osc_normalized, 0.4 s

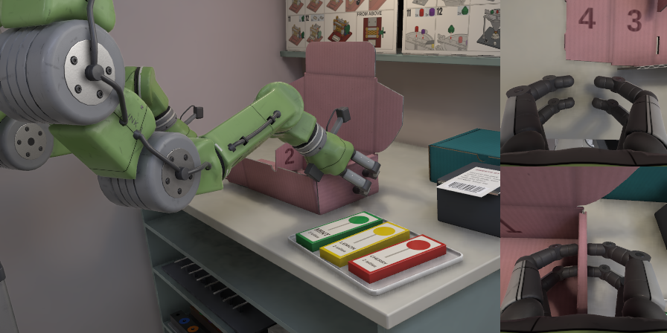R 573 -55 908, 70 -1 -71, 5 -100 7, 6, tips 18 -12 128, 18 9 127, -18 7 126, -18 -15 127. L 411 293 895, 44 -2 -90, 3 -100 4, 26, tips 18 21 131, 18 -21 130, -18 -21 130, -18 21 131. Base. Camera -110 -805 1273, 49 82 -29, 84 -53 -12

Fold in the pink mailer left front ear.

[0.000, 0.000, 0.000, 0.000, 0.000, 0.000, 1.00, 0.000, 0.000, 0.000, 0.000, 0.000, 0.000, 0.000, 0.000, 0.000, 0.000, 0.000, 0.000, 0.325, -0.099, -0.006, 0.006, 0.022, 0.002, 0.59, 0.000, 0.000, 0.000, 0.000, 0.000, 0.000, 0.000, 0.000, 0.000, 0.000, 0.000, 0.000, 0.000, 0.000, 0.000]
